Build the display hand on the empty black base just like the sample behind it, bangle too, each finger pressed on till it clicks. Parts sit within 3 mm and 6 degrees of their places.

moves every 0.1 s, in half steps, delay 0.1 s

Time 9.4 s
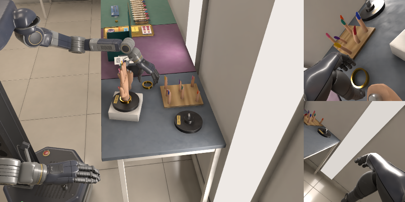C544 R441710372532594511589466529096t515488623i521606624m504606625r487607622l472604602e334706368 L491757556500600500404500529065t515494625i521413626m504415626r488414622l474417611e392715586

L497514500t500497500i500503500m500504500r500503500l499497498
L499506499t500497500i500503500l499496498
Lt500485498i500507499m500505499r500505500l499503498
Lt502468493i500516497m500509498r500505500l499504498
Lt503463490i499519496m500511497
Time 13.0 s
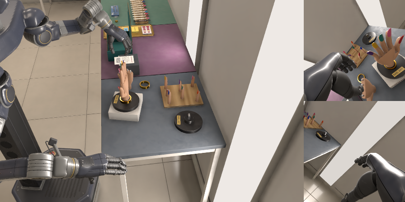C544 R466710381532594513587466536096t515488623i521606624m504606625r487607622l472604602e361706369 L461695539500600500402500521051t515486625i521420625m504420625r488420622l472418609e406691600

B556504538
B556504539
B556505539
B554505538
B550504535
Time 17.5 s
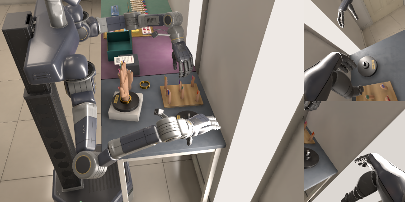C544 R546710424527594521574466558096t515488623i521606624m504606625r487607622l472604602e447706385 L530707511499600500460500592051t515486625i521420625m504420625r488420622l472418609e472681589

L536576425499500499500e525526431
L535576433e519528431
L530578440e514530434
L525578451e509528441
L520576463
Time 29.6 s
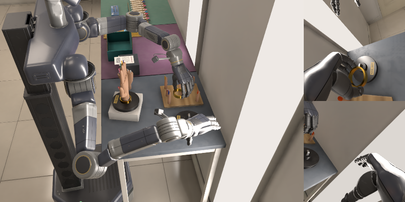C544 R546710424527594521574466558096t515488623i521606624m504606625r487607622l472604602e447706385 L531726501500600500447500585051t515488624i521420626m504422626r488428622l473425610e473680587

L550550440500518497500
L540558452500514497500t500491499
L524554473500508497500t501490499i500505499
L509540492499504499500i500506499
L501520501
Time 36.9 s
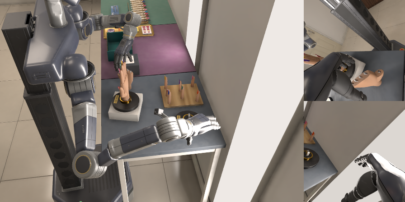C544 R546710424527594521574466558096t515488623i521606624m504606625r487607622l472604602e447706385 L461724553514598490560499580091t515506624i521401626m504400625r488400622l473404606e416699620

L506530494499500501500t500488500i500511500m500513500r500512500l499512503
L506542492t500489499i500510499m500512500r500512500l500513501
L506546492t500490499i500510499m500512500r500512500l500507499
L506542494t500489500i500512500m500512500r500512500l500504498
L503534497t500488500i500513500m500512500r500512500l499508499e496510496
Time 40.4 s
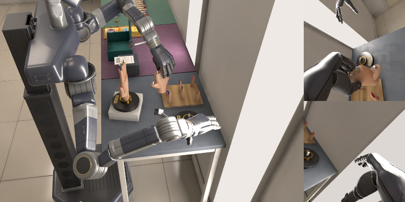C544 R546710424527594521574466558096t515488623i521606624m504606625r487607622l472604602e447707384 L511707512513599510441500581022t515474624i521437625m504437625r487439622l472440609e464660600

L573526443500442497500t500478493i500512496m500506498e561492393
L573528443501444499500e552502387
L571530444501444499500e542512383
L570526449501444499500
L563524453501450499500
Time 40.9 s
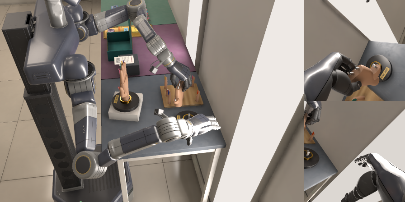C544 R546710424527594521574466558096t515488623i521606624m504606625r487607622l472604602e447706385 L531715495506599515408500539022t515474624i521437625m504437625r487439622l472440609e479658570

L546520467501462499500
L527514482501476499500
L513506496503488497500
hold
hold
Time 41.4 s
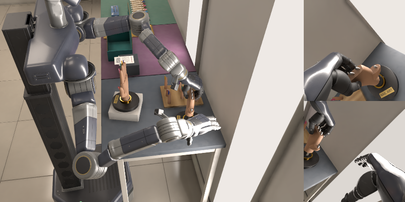C544 R546710424527594521574466558096t515488623i521606624m504606625r487607622l472604602e447706385 L544720485500599517400500505022t515474624i521437625m504437625r487439622l472440609e483663550

hold
hold
hold
L499498501500504500500t500479494i499511497
L499498501500506500500
L497504500
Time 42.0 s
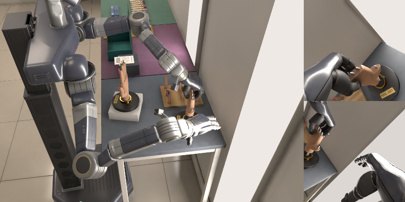C544 R546710424527594521574466558096t515488623i521606624m504606625r487607622l472604602e447706385 L544720485501598517400500505022t515474624i521437625m504437625r487439622l472440609e483663550

L496508501500502500500t500481494
L496510501t499482495i500510497m500505498
L499508501t499483495
L499508501
L499508501500500500500t499484495i500509497
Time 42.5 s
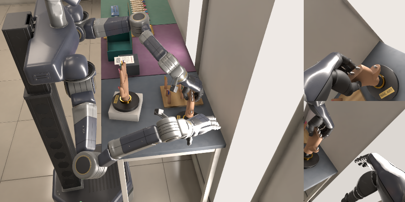C544 R546710424527594521574466558096t515488623i521606624m504606625r487607622l472604602e447706385 L544722485501598517400500508022t515474624i521437626m504437625r487439622l472440609e483664550

L497506503m501505498
hold
Lt500479494i499511497m501506498
Lt500476492i499512496m500506497
L497498500
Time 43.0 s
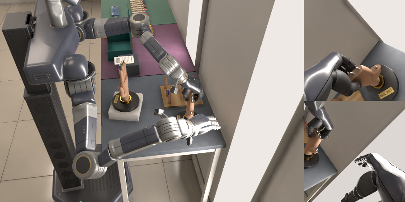C544 R546710424527594521574466558096t515488623i521606624m504606625r487607622l472604602e447706385 L544724485501598518400500508022t514474624i521437625m504437625r487439622l472440609e483665550

L497508500t501474492i499514495m500509497l500503500e499496496
L496516501t501475492e501506493
L497516503e501512496
L497514503t500478493i500513496m500507497e501512496
L499510501t500480495i500512497e500504494
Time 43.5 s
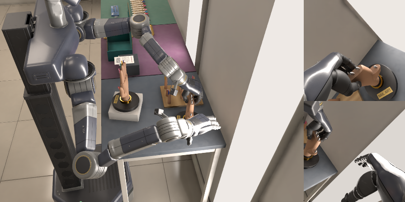C544 R546710424527594521574466558096t515488623i521606624m504606625r487607622l472604602e447706385 L544727485501598518400500508021t515474624i520437625m504438626r487439622l472442609e483666550

L497504500t500482495i500511497m500506498
Lt499483496i500509497r500502499
L497500503t499485496i500508497m501505498
Lt499487497i500507498m501504499
Lt500488497i500506498r500501500
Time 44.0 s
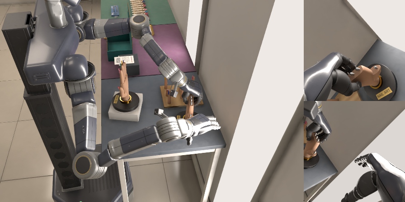C544 R546710424527594521574466558096t515488623i521606624m504606625r487607622l472604602e447706385 L544729485501598517400500508022t514475625i521438626m504438625r487439622l472442609e483666549

Lt500490498i500505499m500503499
Lt500497499i500502499m500501499r500501500
Lt500501500i500499500m500499500r500499500l500499500
Lt500502500i500498500m500498500r500498500l500497500
Lt500503500i500497500m500497500r500496500l500496500
Lt500504500i500496500m500496500r500495500l500495500
Lt500509500i500488500m500487500r500488500l500484500
Lt501514500i500482500m500481500r500481500l501481501
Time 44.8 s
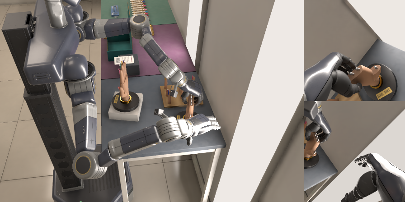C544 R546710424527594521574466558096t515488623i521606624m504606625r487607622l472604602e447706385 L544729485501598517400500508032t514480624i522433626m504433626r487434622l472437609e483666550

Lt501510500r500484500l500483500
Li499492500l501491499
Ll500493499
hold
hold
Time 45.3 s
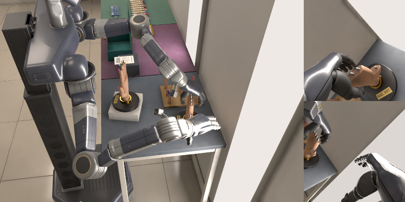C544 R546710424527594521574466558096t515488623i521606624m504606625r487607622l472604602e447706385 L544729485501598517400500508061t515491625i521416626m504415626r487416622l472415609e483666550

L499486501
L497472506
L494460520
L492452538
L489448564
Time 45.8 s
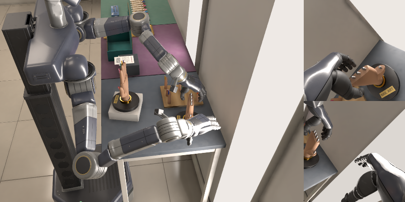C544 R546710424527594521574466558096t515488623i521606624m504606625r487607622l472604602e447706385 L544722488501598518400500508061t515491625i521415626m504415626r487416622l472413609e483664552

L488450576e491468568
L489462564e488472556
L491478539
L494490517
L497496506
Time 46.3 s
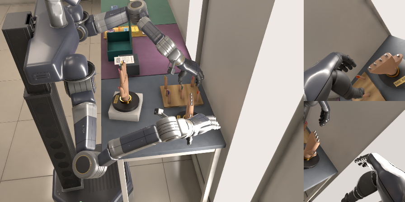C544 R546710424527594521574466558096t515488623i521606624m504606625r487607622l472604602e447706385 L542713502501599517400500508061t515491625i521415626m504415626r487416622l472413609e480657567

hold
hold
hold
Lt500502500i501497500m500499500r500501499
L499498501t500508501i501490501m500494501r501515495l501507501
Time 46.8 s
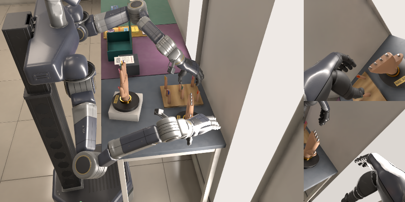C544 R546710424527594521574466558096t515488623i521606624m504606625r487607622l472604602e447706385 L542713502501598517400500508061t515491625i521415626m504415626r487416622l472413609e480657567

Lt500516500i502486500m501486500r502536479l504531495
Lt500517498i502484498m502482499r502541456l507547473
Lt500512498i502489498m502485499r501525453l505536455
Lr501508472l502514462
Lr501500491
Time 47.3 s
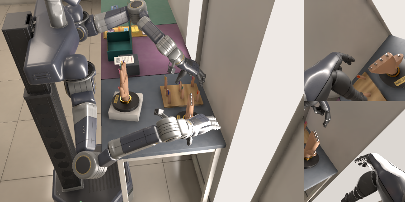C544 R546710424527594521574466558096t515488623i521606624m504606625r487607622l472604602e447706385 L542713502501598517400500508096t515511623i524395624m506395625r489460573l479462573e480657567

Lr501500498l500499492
L496500504t500491501i500504501m500504500r500499496
L486508514500502500500t500483501i500512501m500512500
L471522531500506503500t500485501i500513501m500512500
L450540557500514506500t500488500i500511500m500512500
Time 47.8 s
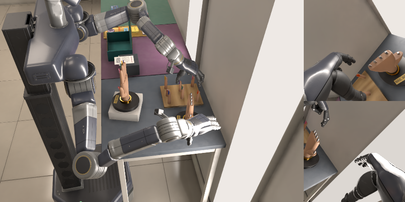C544 R546710424527594521574466558096t515488623i521606624m504606625r487607622l472604602e447706385 L540714504501598518400499509082t515499624i524404626m506402625r490460566l478461560e480657569

L433556577500518506500t500486500i500511500m500512500e466514597
L424564585500520506500t500486500i500511500m500512500e456518601
L425562581499520507500t500488500i500511500m500512500e451522593
L441546560500514506500t500497500i500511500m500512500
L463528539501508504500t500498500i500505500m500505500
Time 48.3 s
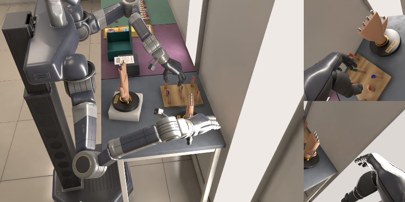C544 R546710425527594521574466558096t515488623i521606624m504606625r487607622l472604602e447706385 L522729524499599517403495525045t515481624i524421626m506421626r490460566l478461560e470662593

L481514518t500498500i500505500m500505500
L493504507t500501500i500502500m500501500
Lt501492499i499507499m500506499r500500499l501500499
Lt500498500i500501500m500502500r501500500l501500500
L499500501500502500500t500493499i500504499m500504499r500500498l500500498
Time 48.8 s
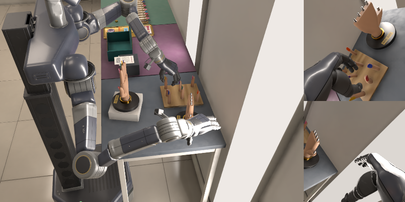C544 R546710424527594521574466558096t515488623i521606624m504606625r487607622l472604602e447706385 L519732527498598518404493528033t515477624i523430625m506429625r490460566l479461559e466664598

L499514504t500497500i500505500m500504500r500500501l500500501
L499532507t500497500i500505500m500505500l500500501
L498544510t500498500i500504500r500500501l500500501
L498550510499502501500t500497500i500505500m500504500e499524504
L497552508t500497500m500504500
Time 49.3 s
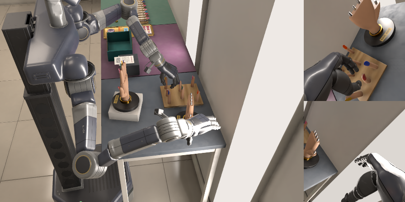C544 R546710424527594521574466558096t515488623i521606624m504606625r487607622l472604602e447706385 L519740529498598518405493529023t515473624i523436625m506434625r490460566l479461560e466668599

L496550510t500497500i500504500m500504500
L497544511t500497500i500505500m500504500
L497534508t500497500i500505500m500505500
L499518504t500501500i501500500m500505500
L497506503i500499500m500505500
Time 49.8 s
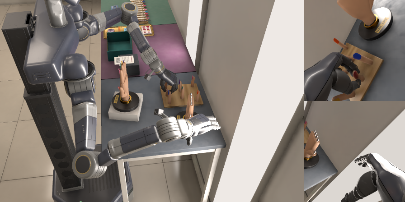C544 R546710424527594521574466558096t515488623i521606624m504606625r487607622l472604602e447706385 L519751531497598517405492529013t515469624i524442626m506441625r490460566l478461560e465675600

Lm500505500
Lt500497499i499503499m500500499
Lt500493499i499505499m500502499r500500497l501500498
L497498500t500494499i500504499m500501499l501500497
Lt500494499m500502499r500500497
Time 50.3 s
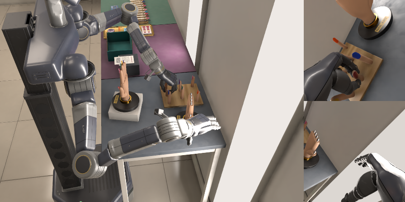C544 R546710424527594521574466558096t515488623i521606624m504606625r487607622l472604602e447706385 L519752531497598517405492529012t515470624i523442625m506443625r490460565l479461559e465675600

Lt501494499i499504499m500503498r500500497l500500497
L499490501t501489497i499506498m499505497r500500497
L499476501t502485495i498508497m499507496r500500497l501499498e500480503
L497454503r500500497l501499498e499468504
Re503500500 L497434500t502485496i498509497m500506498l500499498e496460504
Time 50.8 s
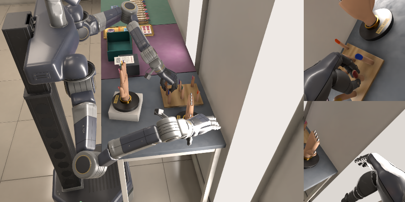C544 R546710424527594521574466558096t515488623i521606624m504606625r487607622l472604602e447706385 L519748531498598517405492529009t515467624i524442625m506445624r490460560l479460555e465674600

L500420489i498510496r500499498l500500498e503454494
L505414468500502500500r500499498l500499498e514452478
L509420441500506500500e527462459
L515436415500508500500e540474438
L518454398500510500500r499499499l500499499e548486420
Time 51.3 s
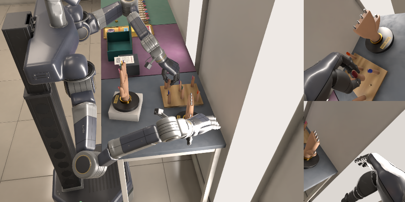C544 R546710424527594521574466558096t515488623i521606624m504606625r487607622l472604602e447706385 L521727521498598517406493532009t515467624i524442625m506445624r491459557l479459552e468662596

L521468390499510499500e548496409
L520478389499510499500e542498403
L523482389499510499500r500498499e535502401
L527486393499510499500t502483494i498512496e528510400
L531492400499510499500t502484495i498511496e520510403
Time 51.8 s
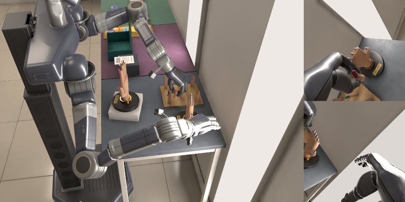C544 R546710424527594521574466558096t515488623i521606624m504606625r487607622l472604602e447706385 L528720491500599517409493541009t515467624i524442625m506445624r490457556l478458551e479660571

L539500411499508499500t502482494i497512496m500506498
L550506426499506499500t502480493i497513495m500507497
L550512448499504499500t502479492i497514494m500508496
L541514474
L526510492
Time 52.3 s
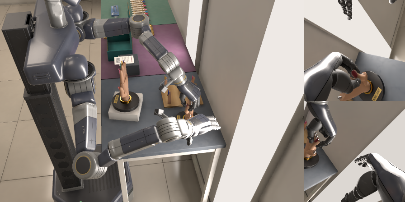C544 R546710424527594521574466558096t515488623i521606624m504606625r487607622l472604602e447706385 L539721471500599517412492546008t515467624i524442626m506445625r490457556l478458551e483665547

L510504502t502483494i497513495m499506497
Lt502487495i497511496m499504498
hold
hold
L496500501510484490500t502486496
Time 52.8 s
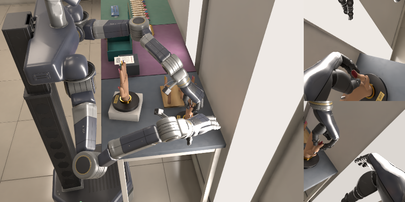C544 R546710424527594521574466558096t515488623i521606624m504606625r487607622l472604602e447706385 L542723470501599517412493546008t515467624i523442626m506446625r490457556l478458551e483666544

L496500501517468483500
L496496499511476486500t502485495e492482460
L497498500504492493500m500503499
L499504504
L497510506t502486496
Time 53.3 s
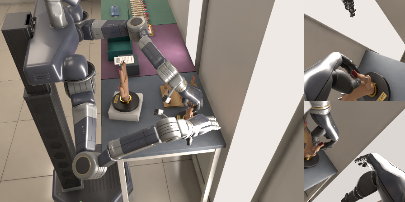C544 R546710424527594521574466558096t515488623i521606624m504606625r487607622l472604602e447706385 L542723470506597525405498532008t515467624i523441626m506445625r490457556l478458551e481663538

L499512504
L499514501
L499512499500498500500
L497512500500496500500t502485495i498512496
L497514503t502482494i498513495m500504498
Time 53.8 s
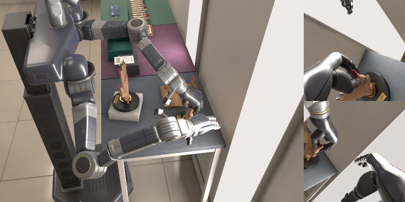C544 R545710424527594521574466558096t515488623i521606624m504606625r487607622l472604602e447706385 L543725470507597525405498531008t515467624i523442626m506446625r490457556l478458551e481665537

Lt503480493i498514495m500505498
Lt503479492i498515494m500506497
hold
L496510501
L494504503
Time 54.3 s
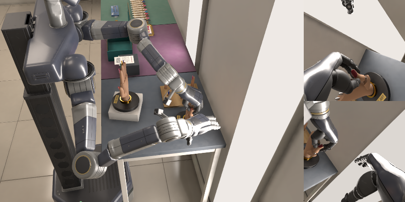C544 R545710424527594521574466558096t515488623i521606624m504606625r487607622l472604602e447706385 L543726470507597525405499530007t515466624i525442625m506445625r490457556l478458551e481665537

L494496503500500503500
L497488503
L497482503t504484494i495513494m500505498
L496484501t504487496i496512495m500503499
L496490501
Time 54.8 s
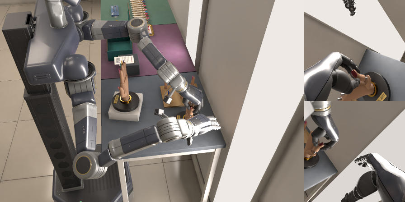C544 R546710424527594521574466558096t515488623i521606624m504606625r487607622l472604602e447706385 L543723470505597525405497530008t514466623i524442625m506445625r490457556l478458551e481664537

hold
Lt504486496
hold
hold
L496498504499490496500
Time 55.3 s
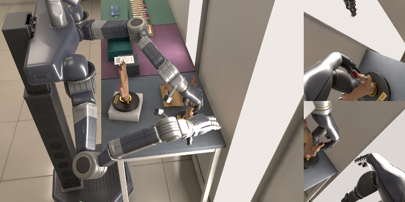C544 R546710424527594521574466558096t515488623i521606624m504606625r487607622l472604602e447706385 L543723470505597525405497530008t515467624i525442625m506445625r490457556l478458551e481664537

L496498504499482493500
L496504501499488496500
L496514501
L497518503
L497516503
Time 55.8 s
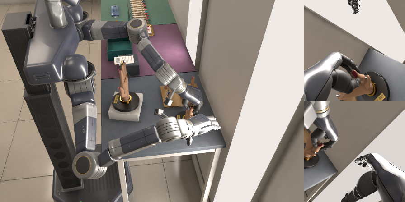C544 R546710424527594521574466558096t515488623i521606624m504606625r487607622l472604602e447706385 L543725470506597525402500522008t515467624i525442625m506445625r490457556l478458551e481665536

L499510501500498500500
L499508501
L499504501500498500500
hold
L497498503
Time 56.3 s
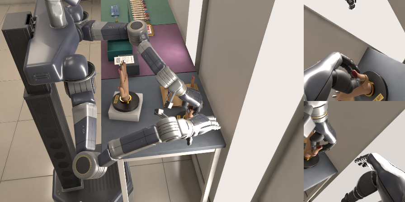C544 R546710424527594521574466558096t515488623i521606624m504606625r487607622l472604602e447706385 L543727470505597525402500521008t515467624i525442625m506445625r490457556l478458551e481667535

Lt505485495i496513495m500501500
hold
L499502501501500501500
L499506501
L499510501501502501500
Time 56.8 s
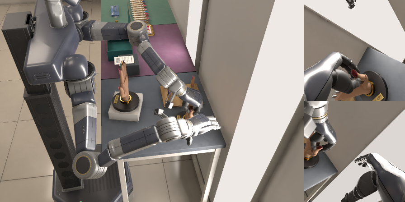C544 R546710424527594521574466558096t515488623i521606624m504606625r487607622l472604602e447706385 L543728470505597526402499521008t516467624i524441626m506446625r490457556l478458551e481667535

L497514503t503485495i497515494
L497516503t503483494i497516494m500502499
L497520506t503481493i497517493m500503499
L499524507t503479493
L499528507m500503499e499508499
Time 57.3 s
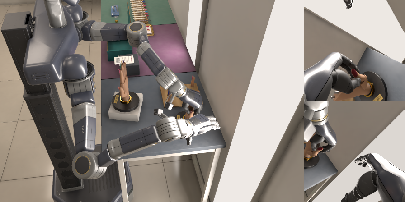C544 R545710424527594521574466558096t515488623i521606624m504606625r487607622l472604602e447706385 L543729470505596526402500522008t516466624i523441626m506446625r490457556l478458551e481668534

L497534506t501480492i498513495m500508495
L497536508
hold
L496534507
hold
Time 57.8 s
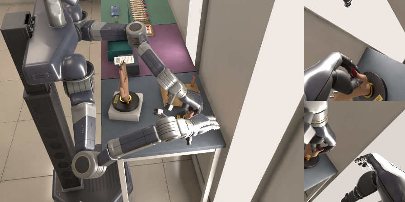C544 R545710424527594521574466558096t515488623i521606624m504606625r487607622l472604602e447706385 L543730470506596526402500522007t515467623i524442625m507447623r490457556l478458551e481668533

hold
L494518506
L494508506
L494500506
L494492506
L496490504
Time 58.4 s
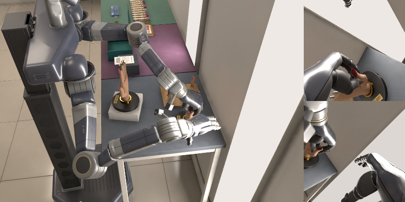C544 R546710424527594521574466558096t515488623i521606624m504606625r487607622l472604602e447706385 L543730470505596526402499522007t515467623i524442625m507447623r490457556l478458551e481668534

Lt502483494i498511496m499506497
Lt502486496i498509497m499504498
Lt502484495i498510496m499505497
Lt503480494i497512496m499507497
L497494500t503479492i497513495m499507496
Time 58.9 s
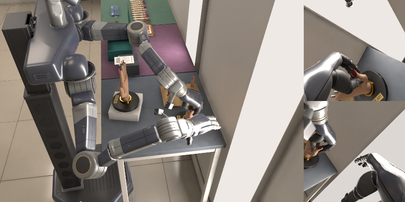C544 R546710424527594521574466558096t515488623i521606624m504606625r487607622l472604602e447706385 L543729470504596526402499522007t514467623i524442625m506447624r490457556l478458551e481667534

L496490501
Lt503480493i498514495
Lt503480493i497517494m500504499
Lm500501501
hold
Lt503479492i496519493m500502500
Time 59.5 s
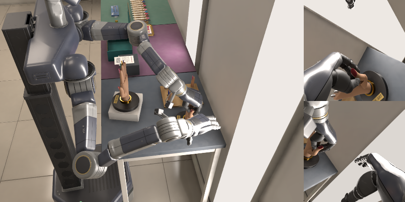C544 R546710424527594521574466558096t515488623i521606624m504606625r487607622l472604602e447706385 L543728470505596526402499522004t514465624i524440626m505452622r490457556l478458551e481667535

R497500503501500501500
R497504508506502506500 L497502500m500501500
R498512516513504513500 L499506501t502485495i497516494m501498501
R500524523522508523500 L497506503
R501532530531510531500 L497504503t503482494
R501536535536510534500 Lt503480493i496517493m500500501
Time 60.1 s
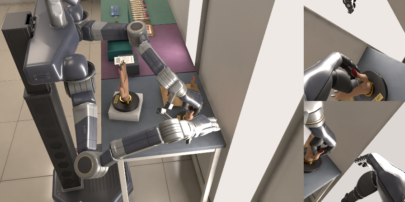C544 R545713427518594529579468552096t515488623i521606624m504606625r487607622l472604602e448707386 L543729470505596526402499522004t515466624i525441627m506452622r490457556l478458551e481667534

R500538537541512533500e511522517 Lt503478492i495519493m500501500
R498540538543512533500 Lt503477491
R498538535543512530500 Li496519492
R498540535544512527500 Lt503479492
R498542535544512527500 Li496519492m500499500
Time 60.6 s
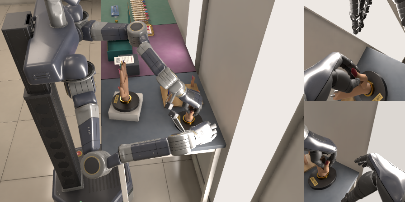C544 R545723438495578563592480533096t515488623i521606624m504606625r487607622l472604602e451714391 L543729470505596526402499522004t515465624i524441627m506452623r490457556l478458551e481667534

R497542537545512526500e493542535 Lt503478491i495519492m499500500
R497542537548512523500e488544539
R497544537548512520500e485548548
R495544538548512520500e484548552 Li494519492m501501500
R495542538548512518500e484544555 Lt504480492
